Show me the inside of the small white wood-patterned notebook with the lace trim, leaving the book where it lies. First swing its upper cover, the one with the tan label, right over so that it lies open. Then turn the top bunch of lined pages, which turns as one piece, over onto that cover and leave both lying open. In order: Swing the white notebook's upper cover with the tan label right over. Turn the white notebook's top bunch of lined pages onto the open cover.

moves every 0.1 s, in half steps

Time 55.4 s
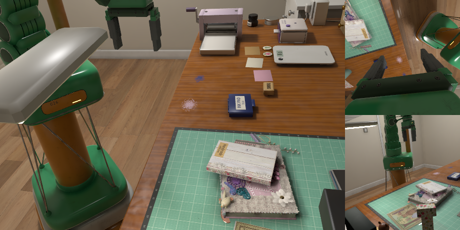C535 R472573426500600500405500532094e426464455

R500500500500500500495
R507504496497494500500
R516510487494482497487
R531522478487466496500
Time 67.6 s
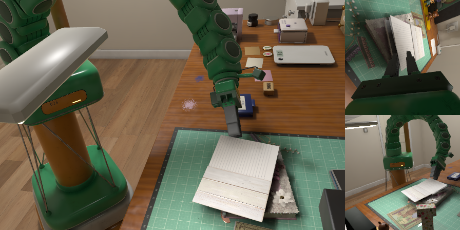C535 R528624396503561421471424441024e489533478

R496464490
R494460489
R493458484
R492460480
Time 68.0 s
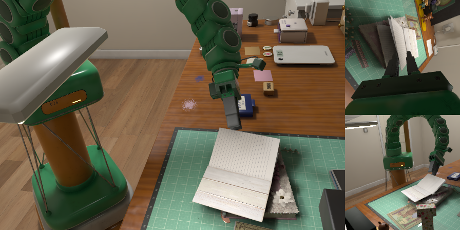C535 R526616394503561421471425441024e487526477

R489466477
R489472480
R492484489
hold
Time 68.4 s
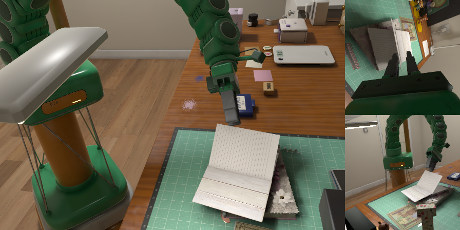C535 R525610390503561421471425441024e485521475

hold
hold
hold
R492496489504498493500
R483492474512496483500
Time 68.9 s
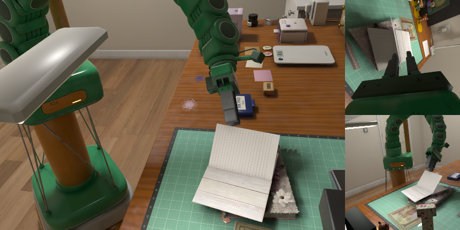C535 R524609389505562421470426440024e484521474

R475488463520492472500
R467484457527490462506
R458496460530498457500
R455504463530508454509
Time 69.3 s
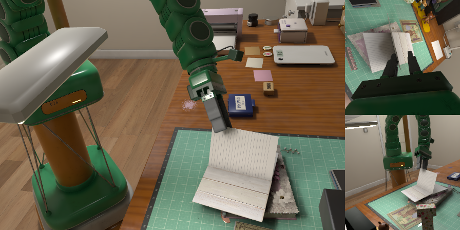C535 R517608380525571434456448427030e473512464

R459518470526516455500
R468528476522524454513
R479532479520530455500
R492530477519534456510
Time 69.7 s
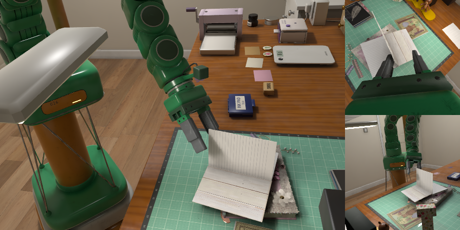C535 R510612375538571441433477429052e468517459

R498532472517536461500
R500532469519536462507e505534468
R499532467520538463500e503524458
R496532470522536465500
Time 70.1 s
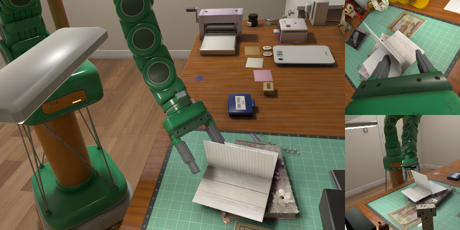C535 R509621368543567439412514454069e469525453

R493530479517530472500
R486528489513522479500
R482520501509510489500
R477512508
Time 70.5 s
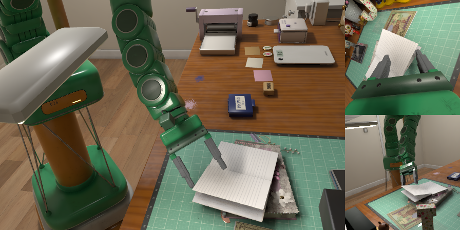C535 R507626365543566439410533471069e469529447

R484506507
R493502501
R497500500500502500500
hold
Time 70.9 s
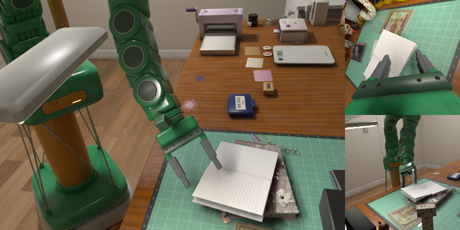C535 R505627366543567439410533472069e469529448

hold
R481490510500498503509
R464476521498494507521
R457454531498488513500
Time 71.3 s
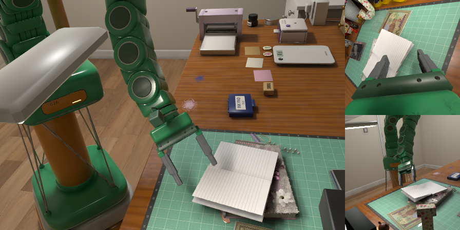C535 R500625368542567439409530470084e467526450

R459436535497484520510
R464432538497482523500
R476440535497484520500
R483454525500488514500
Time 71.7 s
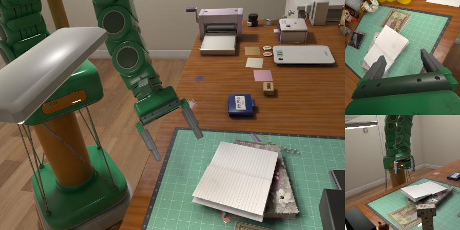C535 R492611376540572443410516459094e459509455

R490470518501492510500
R497482508500496506500
R499494501
hold
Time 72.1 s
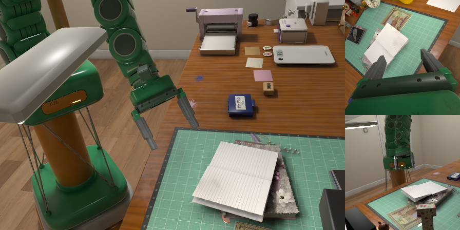C535 R491608378538574445412512455094e456504455

hold
R500498500
hold
hold
